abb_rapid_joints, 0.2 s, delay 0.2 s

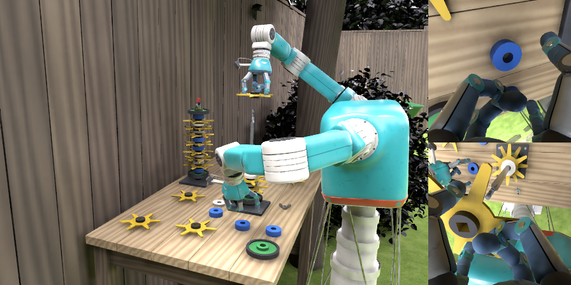R joints 130 28 -69 72 -54 95 35, 380 62 421, -1 19 -98, -71 -70 -13, 24, tips 0 -55 123, -11 0 104, 0 -18 79, -51 0 124. L joints 52 87 -56 125 -79 65 -6, 361 300 70, -4 -34 -94, 62 -75 24, 32, tips 0 63 123, -11 0 103, 0 17 79, -61 0 123. Torso joints 304. Base. Camera 24 1330 543, 37 -90 -22, -92 -39 1
T_ROB_R: MoveAbsJ [130.1,28.1,-69.3,72.3,-54.4,95.4,35.3], vmax, fine, tool0;
T_ROB_R: g_MoveTo 24.3;
T_ROB_R: Set_thumb [0.0,-55.2,123.3];
T_ROB_R: Set_index [-11.1,0.0,103.9];
T_ROB_R: Set_middle [0.0,-17.5,79.1];
T_ROB_R: Set_ring [-50.9,0.0,123.7];
T_ROB_L: MoveAbsJ [51.7,87.0,-56.2,124.8,-79.5,64.7,-6.0], vmax, fine, tool0;
T_ROB_L: g_MoveTo 32.4;
T_ROB_L: Set_thumb [0.0,63.2,123.2];
T_ROB_L: Set_index [-11.0,0.0,103.1];
T_ROB_L: Set_middle [0.0,17.5,78.5];
T_ROB_L: Set_ring [-61.0,0.0,123.1];
Set_torso [304.1];
Set_base [0.0,0.0,0.0];

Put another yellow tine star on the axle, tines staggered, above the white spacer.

T_ROB_R: MoveAbsJ [130.3,26.7,-69.6,70.2,-55.0,95.1,34.9], vmax, fine, tool0;
T_ROB_R: g_MoveTo 9.7;
T_ROB_R: Set_thumb [0.0,-48.6,123.9];
T_ROB_R: Set_index [-11.6,0.0,103.4];
T_ROB_R: Set_middle [0.0,-17.4,79.4];
T_ROB_R: Set_ring [-41.9,0.0,123.8];
T_ROB_L: MoveAbsJ [51.1,87.2,-56.4,124.7,-79.8,64.3,-6.5], vmax, fine, tool0;
T_ROB_L: Set_index [-10.6,0.0,103.5];
T_ROB_L: Set_middle [0.0,16.9,79.1];
T_ROB_L: Set_ring [-60.8,0.0,123.0];
Set_base [0.1,0.0,0.0];
